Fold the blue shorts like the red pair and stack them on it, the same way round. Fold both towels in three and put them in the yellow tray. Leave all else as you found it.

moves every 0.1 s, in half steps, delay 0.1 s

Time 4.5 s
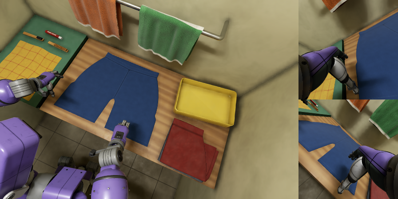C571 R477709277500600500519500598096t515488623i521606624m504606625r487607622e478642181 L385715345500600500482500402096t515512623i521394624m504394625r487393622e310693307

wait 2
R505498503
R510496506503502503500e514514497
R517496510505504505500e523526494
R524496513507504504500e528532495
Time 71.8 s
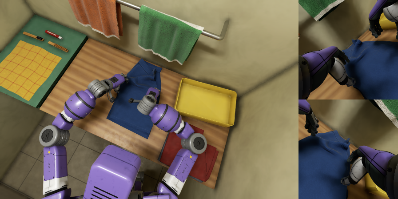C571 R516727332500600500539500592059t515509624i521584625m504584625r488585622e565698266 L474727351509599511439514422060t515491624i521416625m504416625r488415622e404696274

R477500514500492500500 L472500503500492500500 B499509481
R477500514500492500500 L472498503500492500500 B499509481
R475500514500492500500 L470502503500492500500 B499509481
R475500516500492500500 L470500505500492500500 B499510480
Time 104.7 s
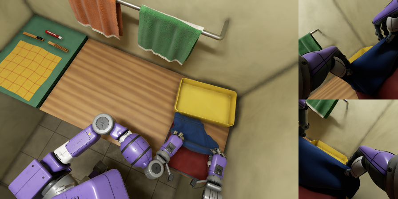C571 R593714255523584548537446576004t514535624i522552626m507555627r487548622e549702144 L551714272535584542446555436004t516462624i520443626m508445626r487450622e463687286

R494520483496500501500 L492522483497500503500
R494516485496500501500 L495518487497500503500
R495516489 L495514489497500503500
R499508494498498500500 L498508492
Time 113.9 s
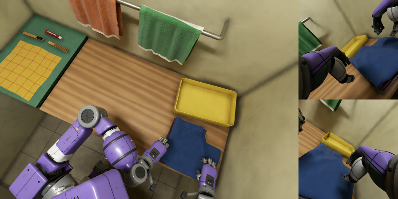C571 R576708240512597523545474585038t515520624i521573625m504573625r488574621e548699141 L527708260518597519434526429039t515480624i521427625m504426625r488426622e453672291

R486488512507504496500t500494500i500506500m500506500r500506500 L494490526507502494500t500506500i500494500m500494500r500494500
R485484516509504494500 L490486535508500492500t500505500
R483484516511504493500 L491484537510502489500r500497500
R482484519513506493500 L491482541510502489500
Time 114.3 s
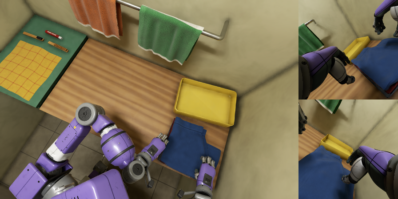C571 R573705243517595528546468583049t515515624i521579625m504579625r488579621e548699141 L526705267522595524435533431049t515485624i521421625m504421625r488421622e448671296

R482482519513508493500 L490482542510500489500e464488521
R480482521514506490500 L490482544512502489500
R480482521514506490500 L489480546514502488500
R481482523514508490500 L489482546513502487500
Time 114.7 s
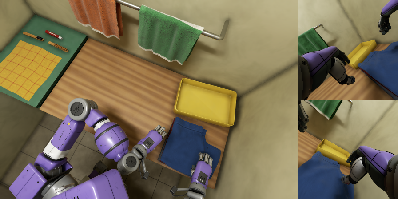C571 R569701247524590537547456576050t515514624i521579625m504579625r488579621e549700143 L524701276531590531437544436050t515485624i521421625m504420625r488420622e439670300

R481482525516508490500 L489482546513502487500
R481484525516508490500 L490484544513502487500
R481486525518508488500 L491486541515502486500
R483488525518506488500 L492488537515500486500
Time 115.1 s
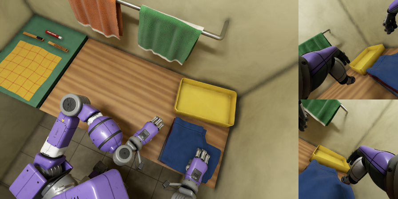C571 R565697253534583545548444567050t515514624i521579625m504579625r488579621e550703148 L522697287540582540441557442050t515485624i521421625m504420625r488420622e431671305

R484488527518504488500 L492488535517498484500e472504513
R486490526517502486500 L494490534517498484500e478506510
R488490526519502485500 L494490534517498484500e478506510
R486490526519502485500 L492490533517498484500
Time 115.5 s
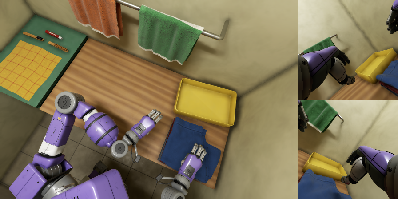C571 R562694259543572555544430557050t515514624i521579625m504579625r488579621e551708153 L520694295549571550449570450050t515485624i521421625m504420625r488420622e425672307

R486490526519502485500 L493490532519498483500
R488492526517500486500 L493492532517498484500
R488492528517500486500 L495494530517498484500
R488494528519502483500 L495492530517496484500
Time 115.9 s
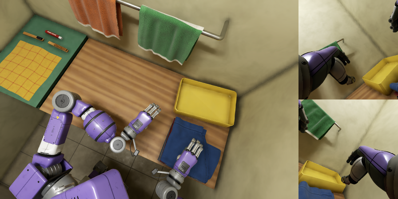C571 R559691265551558564536419546050t515514624i521579625m504579625r488580621e551715159 L519691302556557559460582459050t515485624i521421625m504420625r488420622e421676309

R490494525519502485500e496528528 L494494528517496484500
R492494525517502486500 L496494526517498486500e491508504
R494494526517502486500 L495494524517498486500e493506504
R494498526517500486500 L496496519515498484500
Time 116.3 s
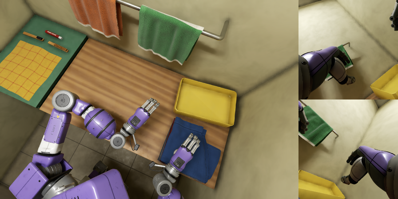C571 R557689271557542570526409533050t515514624i521579625m504579625r488580621e550721165 L518689309561542567471591470050t515485624i521421625m504420625r488420622e419678310

R495498524515500486500 L498500519513498487500
R497498521516502488500 L498498517515498486500
R497498521516502488500 L497498515515498486500
R499500521514502488500 L499500513513498487500
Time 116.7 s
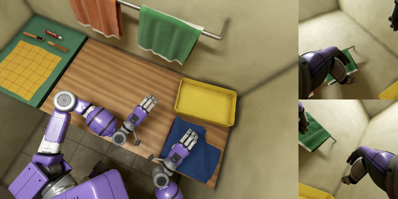C571 R557688276561528574518404522050t515514624i521579625m504579625r488580621e547728170 L517688313564527572481596480050t515485624i521421625m504420625r488420622e419682311

R498500519514500488500 L498500511512498489500
R498500517512500491500 L500500508510498489500e504506501
R499500515510502491500 L499500506510498491500e510502498
R501502514510500491500 L501502504510498491500
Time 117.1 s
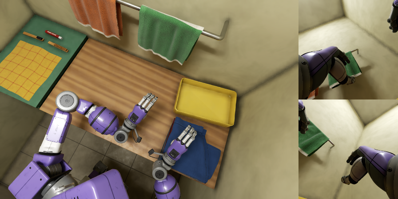C571 R556687281564516575510401512050t515514624i521579625m504579625r488580621e544734175 L517688315564516575490599488050t515485624i521421625m504420625r488420622e420684311

R501502512509500494500 L500502502508500492500
R500502508505500497500
R500500502
hold
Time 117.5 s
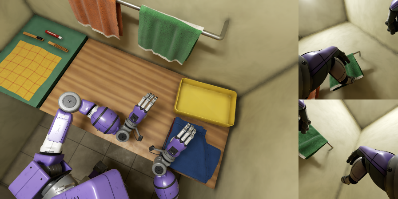C571 R556687283564509576506400507050t515514624i521579625m504579625r488580621e543736176 L517687315565509576494600493050t515485624i521421625m504420625r488420622e421685311

hold
Re504492499
R498500500e517470494 L500500502
Re529446491
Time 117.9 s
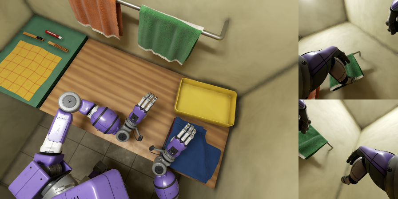C571 R556687283564509576506400507050t515514624i521579625m504579625r488580621e544733176 L517687315565509576494600493050t515485624i521421625m504420625r488420622e421685311

Re533438490
Re529436493
Re524438496
Re520438497
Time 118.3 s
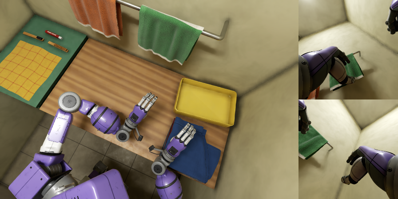C571 R556687283564509576506400506050t515514624i521579625m504579625r488580621e551719174 L517687316565509576494600493050t515485624i521421625m504420625r488420622e421685311

Re516440500
Re515442501
Re512440505
Re508442508
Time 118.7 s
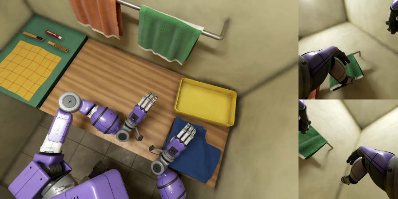C571 R556687283564509576506400506050t515514624i521579625m504579625r488580621e554706175 L517687316565509576494600493050t515485624i521421625m504420625r488420622e421685311

Re507442504
Re504442509
Re502442510
Re499444513
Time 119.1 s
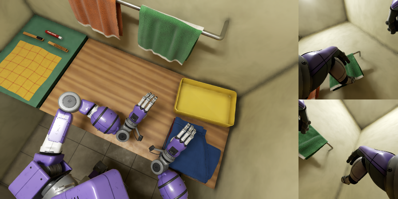C571 R556687283564509576506400506050t515514624i521579625m504579625r488580621e555694177 L517687316565509576494600493050t515485624i521421625m504420625r488420622e421685311

Re497440513
R502500500e495452514
Re496478509
hold
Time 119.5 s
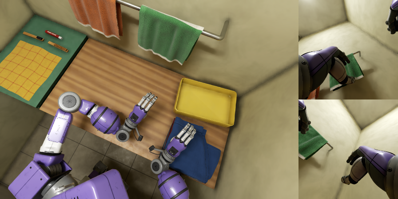C571 R556687283564509576506400506050t515514624i521579625m504579625r488580621e554684179 L517687316565509576494600493050t515485624i521421625m504420625r488420622e421685311

hold
hold
hold
B506500507
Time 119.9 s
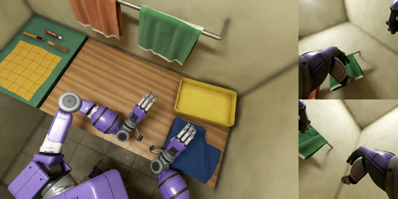C571 R556687283564509576506400507050t515514624i521579625m504579625r488580621e554684179 L517687316565509576494600493050t515485624i521421625m504420625r488420622e421685311

B520500522
B535501539
L506506509500500500500 B547502552
B554503558
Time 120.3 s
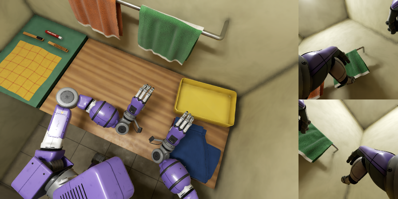C571 R554687306556509582505400507050t515514624i521579625m504579625r488580621e562684203 L512687335556509582495600493050t515485624i521421625m504420625r488420622e416685320

B555503560
B549502555
B541501546
B527501530
